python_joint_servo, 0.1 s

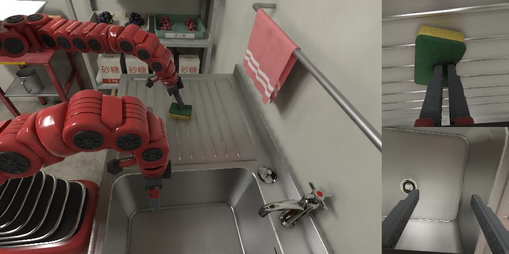R joints 58 35 -30 3 14 -36 7, 657 -274 371, 0 0 -100, 0 100 0, 80. L joints 43 32 -32 2 -3 -26 21, 769 134 317, 37 0 -93, 0 100 0, 7. Torso joints 645. Camera 681 -527 915, 14 66 -74, 99 -12 8
right.servo_j([1.011, 0.613, -0.530, 0.053, 0.248, -0.635, 0.116])
right.gripper.move(0.080)
left.servo_j([0.759, 0.554, -0.552, 0.026, -0.051, -0.454, 0.362])
left.gripper.move(0.007)
torso.move(0.645)

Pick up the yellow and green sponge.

right.servo_j([1.006, 0.614, -0.528, 0.051, 0.250, -0.634, 0.116])
left.servo_j([0.749, 0.556, -0.567, 0.030, -0.017, -0.478, 0.392])
left.gripper.move(0.009)
